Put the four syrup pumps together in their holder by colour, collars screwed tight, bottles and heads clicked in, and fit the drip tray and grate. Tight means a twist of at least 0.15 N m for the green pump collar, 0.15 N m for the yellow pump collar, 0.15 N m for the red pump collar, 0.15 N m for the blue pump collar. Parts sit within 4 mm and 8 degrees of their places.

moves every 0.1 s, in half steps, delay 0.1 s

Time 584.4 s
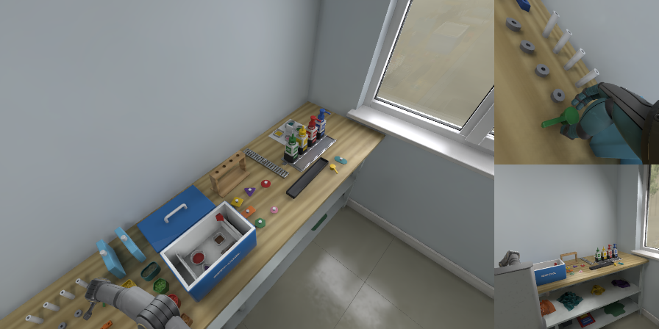C548 R338760315500600499413500549038t512515605i520565606m506565605e430683279

Rt500505500i500494500m500494500
Rt500505500i500494500m500494500
Rt500505500i500494500m500495500
Rt500502499i500499499m500499499
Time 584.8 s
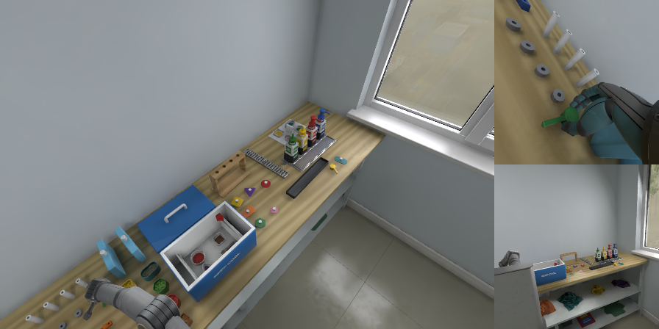C548 R338760315500600499413500549028t513519605i520559606m506560606e430683279

Rt500508498i500498499m500497498
Rt501513497i499496499m500495498
Rt501515496i499493499m500493498
R501494502
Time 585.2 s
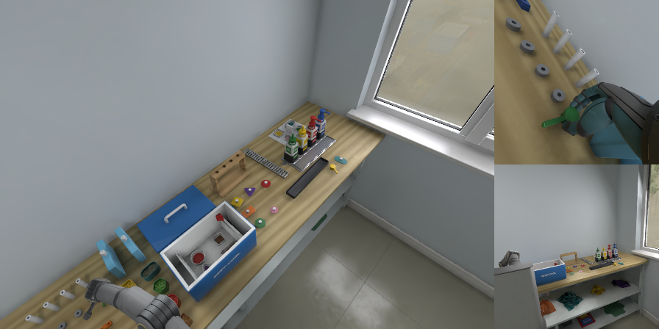C548 R338760315500600499413500549026t513520605i520558605m506559605e430683279

R504468499504498499500
R509434494507496495500i499493498m499492498
R522406480522494485500
R539394467537492474500
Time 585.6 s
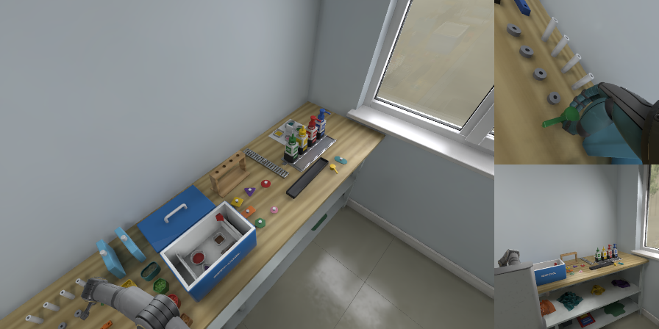C548 R339753314502600502412500548025t513521604i520558605m505559605e431680278

R553388461550492465500
R565390469553492461500
R576398495548492464500
R582410523541492468500
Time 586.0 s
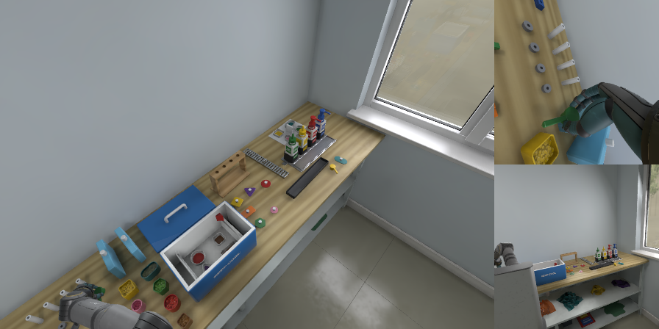C548 R348734309520593531410505544025t513520604i520558605m505559605e434665266

R593428549528494474500
R601442563520494479500
R607452569509494486500
R612456565502492488500
